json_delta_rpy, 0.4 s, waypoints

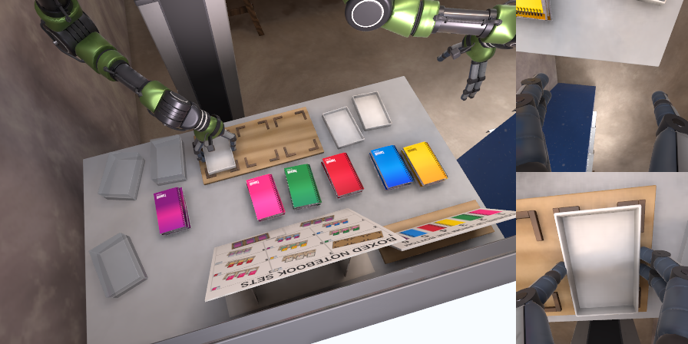R 273 -25 38, 15 1 -99, 0 -100 -1, 87, tips 0 -52 146, 12 52 147, -12 52 147. L 316 715 170, 0 0 -100, -100 0 0, 126, tips 0 75 145, 12 -74 147, -12 -74 147. Base. Camera 755 26 881, -40 6 -91, 27 96 -6

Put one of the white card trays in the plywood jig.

{"right": {"position": {"x": -0.1, "y": -0.1, "z": -8.4}, "grip": 0.72, "thumb": {"thumb_x": 0.0, "thumb_y": -2.5, "thumb_z": -0.2}, "index": {"index_x": 0.0, "index_y": 2.3, "index_z": -0.1}, "middle": {"middle_x": 0.0, "middle_y": 2.4, "middle_z": -0.2}}, "left": {"position": {"x": 0.0, "y": 0.1, "z": 0.0}, "rotation": {"roll": 0.1, "pitch": -0.1, "yaw": 0.0}}, "base": {"forward": 0.1, "left": -0.1, "turn_left": 0.0}}
